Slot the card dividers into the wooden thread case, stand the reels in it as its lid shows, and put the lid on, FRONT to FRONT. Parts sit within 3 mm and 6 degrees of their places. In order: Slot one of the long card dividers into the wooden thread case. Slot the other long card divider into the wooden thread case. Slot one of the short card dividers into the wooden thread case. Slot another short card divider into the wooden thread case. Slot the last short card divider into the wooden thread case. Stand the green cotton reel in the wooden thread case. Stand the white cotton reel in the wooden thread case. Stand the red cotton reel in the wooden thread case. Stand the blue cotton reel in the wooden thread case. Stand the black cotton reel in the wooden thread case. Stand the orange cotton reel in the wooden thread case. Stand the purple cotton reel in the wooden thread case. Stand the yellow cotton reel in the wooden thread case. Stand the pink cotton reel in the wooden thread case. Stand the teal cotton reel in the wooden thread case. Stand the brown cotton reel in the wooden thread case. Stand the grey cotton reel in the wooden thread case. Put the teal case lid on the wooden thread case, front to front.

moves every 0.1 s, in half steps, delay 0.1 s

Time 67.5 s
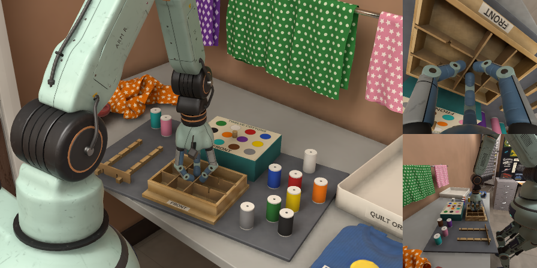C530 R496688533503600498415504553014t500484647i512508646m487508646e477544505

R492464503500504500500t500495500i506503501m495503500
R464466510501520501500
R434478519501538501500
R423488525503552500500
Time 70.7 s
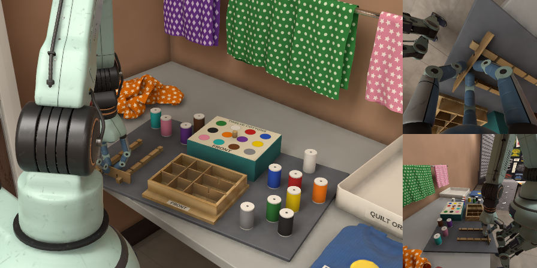C530 R442691549500600500553500585010t500487647i511506647m488507647e448547519

Rt500505500i494497499m505497499
Rt500500499i499499500m505497500
Rt500499499i500499499
Rm505496499
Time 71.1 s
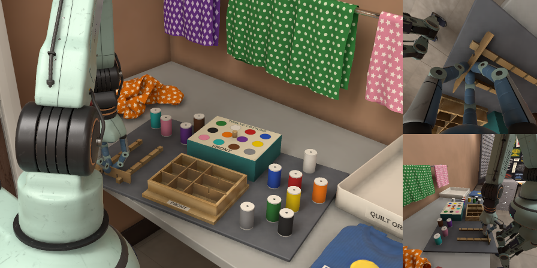C530 R442691549500600500553500585005t500489647i508505647m492505648e448547519

Rt500508497i492495496m505496496
Rt500514494i486492492m510494492
R501498499t500517492i482490489m514491489
R501480499i484489489
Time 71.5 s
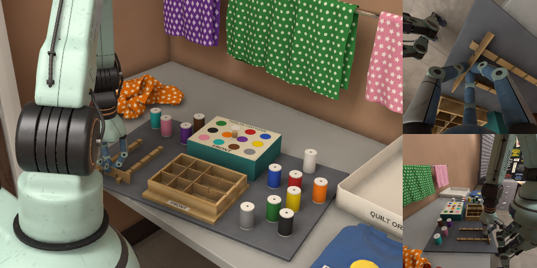C530 R442691549500600500553500585001t500490646i506505646m494505646e448547518

R506456497501498499500t500514493i485489490
R525440490501486499500m514490490
R552436482499472499500
R574452475499458499500
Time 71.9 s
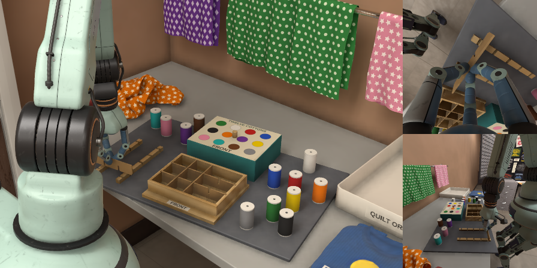C530 R445681547500600501546499589000t500491647i505505646m494505646e451539508

R586472470499446499500t500513493i486488489
R586488470497438497500
R582496472497436497500
R575500474497438497500
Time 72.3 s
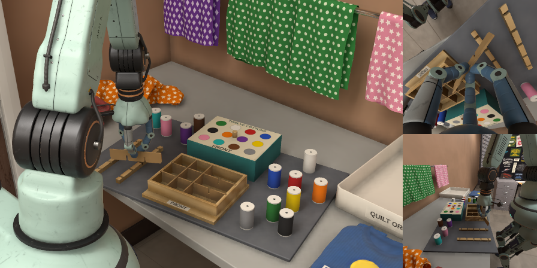C530 R463676541501600500507500600000t500491647i505504646m494504646e459536502

R575500474497436497500
R574500475499436499500
R575500477499436499500
R579500475498436496500i486487489m513489490
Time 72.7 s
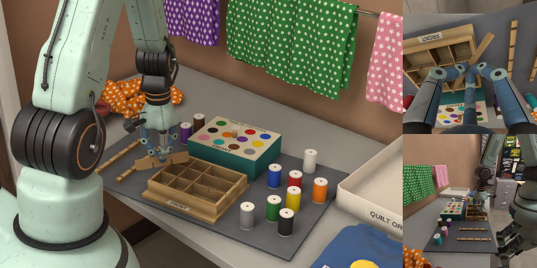C530 R479676536501600499461501592000t500491647i505504646m494504646e466536499

R582502472498438496500
R585504469497440497500
R585506469497446497500
R567512477497460497500
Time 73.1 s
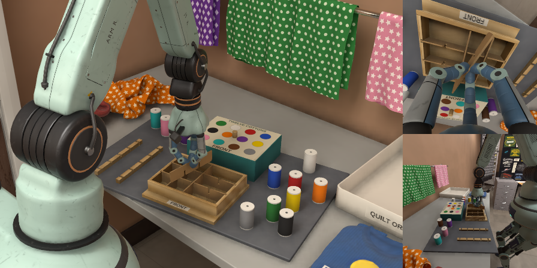C530 R497677530502600499425502566000t500491647i505504646m494504646e475537496

R545516484499474499500i487486489
R522512493499488499500
R507504498499496499500
hold
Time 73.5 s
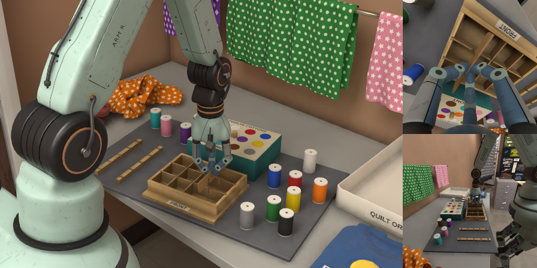C530 R506679527503600498415503553000t500490647i506504646m494504646e478539496

hold
hold
R500504500
R500508500499502501500
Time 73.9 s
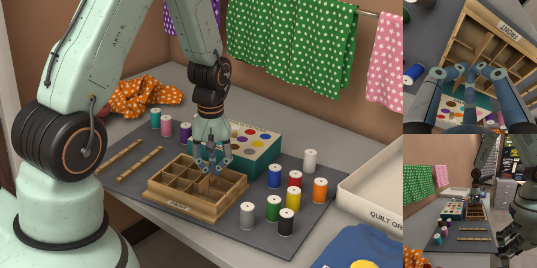C530 R506679527503600498415503552000t500490647i506504646m494504646e478540496

R500510500
R500512500
R500512500i487485489m512490491
R500510500
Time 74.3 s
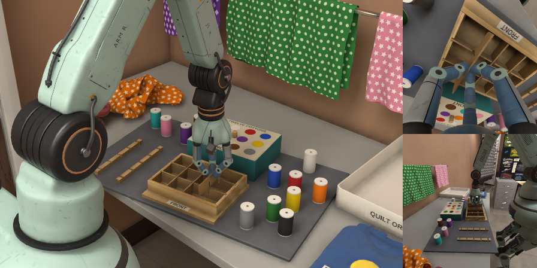C530 R506682527502600498415503553000t500490647i506504646m494504646e480541498

R500510500i484491489m515491489
R500512500
R500512500
R500510500
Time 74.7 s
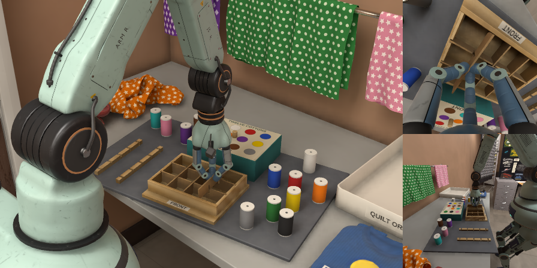C530 R506684527502600498415503553000t500490647i505504646m494504646e481543499

R500510500
R500510500
R500512500
R500512500
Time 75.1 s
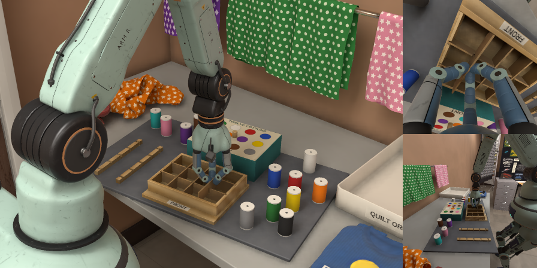C530 R506686527502600498415503553000t500490647i505504646m494504646e482544501

R500512500
R500510500
hold
hold
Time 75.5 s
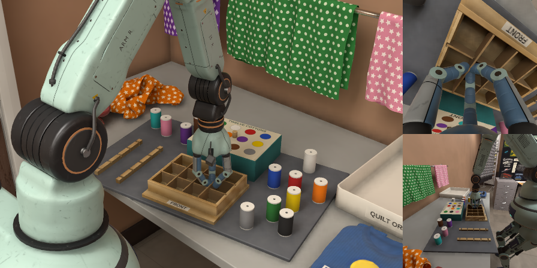C530 R506689527502600498415503553000t500490647i505504646m494504646e483546502

hold
R500498500t500507496i492495495m508495495
R500496500t500500499i499500500m501500500
R500496500t500498500i502501500m498501500
R500496500t500496500i504502500m496502500
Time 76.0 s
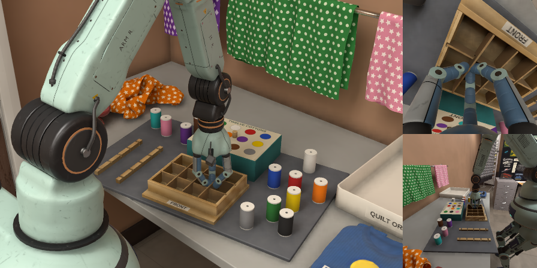C530 R506688527502600498415503553002t500489647i506505647m493505647e483545501

Rt500494500i506503500m494503500
Rt500494500i506502500
Rt500498500
Ri503501500
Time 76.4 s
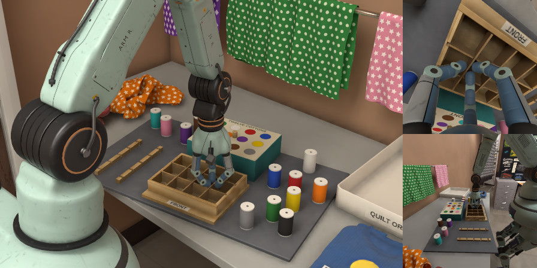C530 R506688527502600498415503553014t500483647i511508646m488508647e483545501

Rm499500500
Ri503501501
hold
R500496500i504501501
R500480500
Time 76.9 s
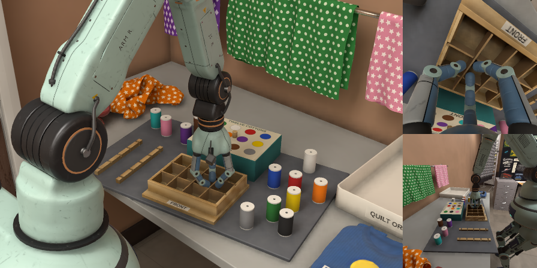C530 R506687527502600498415503553015t500484647i513508646m487508647e482545501

R503462497500498500500t500494500i507503501m494503500
R522450485500496500500t500486500i512507500m487507500
R544448470500492500500
R563464457501484501500
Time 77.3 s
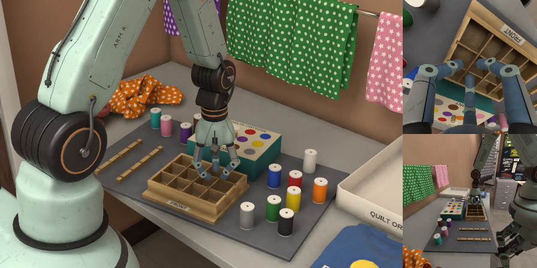C530 R510678523502600498414503550037t500473647i523513647m478513647e480539494

R577480448501480501500i503502500
R581492447499478501500
R581498447499476501500
R578504447501476501500
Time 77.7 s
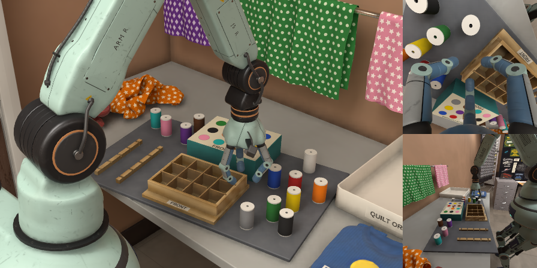C530 R527675512501600499407501536044t500470647i526515647m474515647e487539487

R573508450501480501500
R556512462500486500500
R536516476499492499500
R516512488
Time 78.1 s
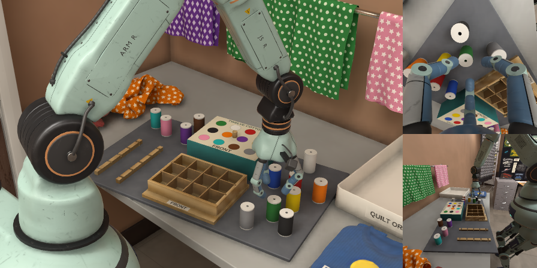C530 R540677504500600500403499525044t500470647i526515647m474515647e495543484

hold
hold
hold
R500502508500498500500
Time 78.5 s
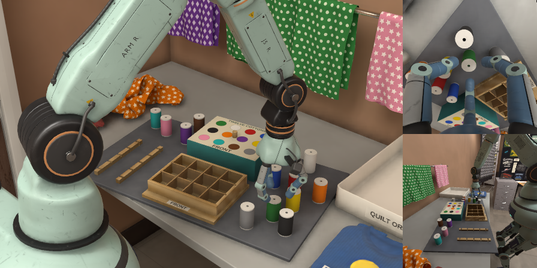C530 R540678503500600500403500525044t500470647i526515647m474515647e495543484

R501506514500496500500
R499514510
R499522504
R501528501
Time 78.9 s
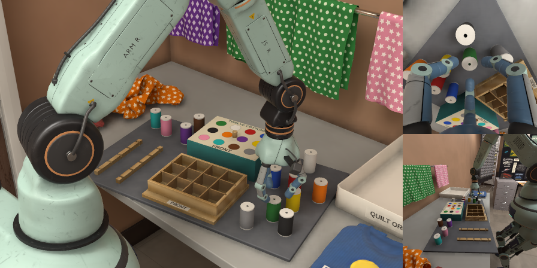C530 R540681505500600500403500523044t500470647i526515647m474515647e497545485

R501528501t500501500i499499500m501499500
R500522500t500505498i495497498m506497498
R500512500t500505500i496498500m504498500
R499508499t500505500i496498500m504498500
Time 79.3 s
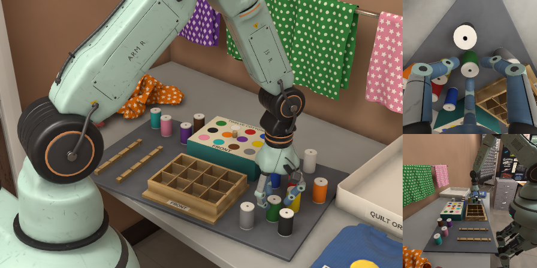C530 R540685506500600500403500523037t500474646i523513646m477513646e499548487

Ri497499501m503498501
R500502500t500504500i496498500m504498500
Rt500505500i496498500m504498500
Ri496497500m504497500
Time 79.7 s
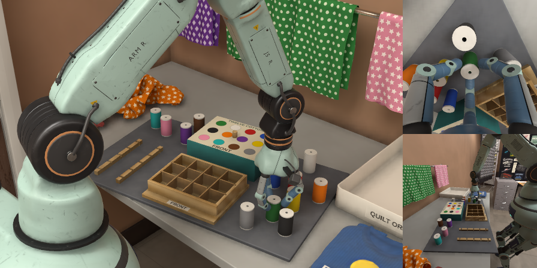C530 R540686505500600500403500523029t500478647i520512647m480512647e499549487

Rt500502499i497498499m503498499
R500496500t500505497i492495496m508495496
R500478500t500509495i487492493m513492493
R497454503t500511495i487492493m514492493
R480436517500502500500
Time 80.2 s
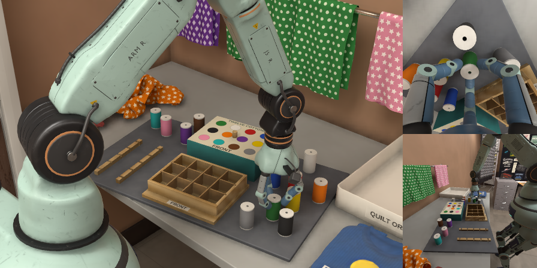C530 R540683506500600500403500523027t500478646i518511646m482511646e497545485

R458430535500506500500t500510496i488493494
R437444554500510500500
R427466566501514501500
R421486572501516501500
